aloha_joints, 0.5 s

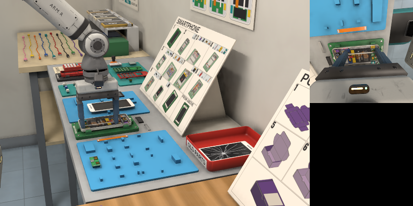R joints -4 11 125 -4 44 -84, 459 14 34, 0 -5 -100, -100 -2 0, 85. Torso joints 340. Base. Camera 309 -1012 492, 27 89 -37, 96 -30 0
[-0.065, 0.192, 2.176, -0.076, 0.773, -1.469, 0.77, 0.340, 0.000, 0.000, 0.000]

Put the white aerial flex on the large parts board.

[-0.154, 0.158, 2.129, -0.070, 0.863, -1.389, 0.74, 0.340, 0.000, 0.000, 0.000]
